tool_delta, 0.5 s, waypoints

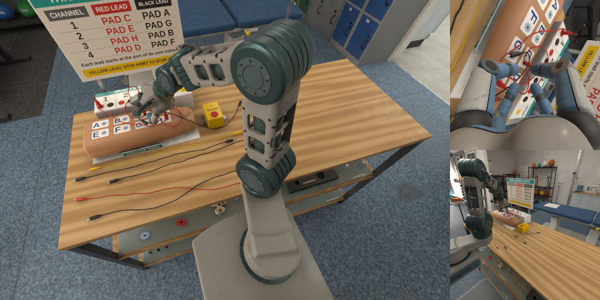R -265 526 539, -54 76 36, -6 -46 89, 35, tips 0 -27 158, 27 0 157, 0 27 158, -27 0 158. Base. Head -18 56. Camera 1527, 0 83 56, 100 0 0

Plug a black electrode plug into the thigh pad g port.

R514482562500499500499t500500500i500500500m500500500r500500500 B500500500 E501500
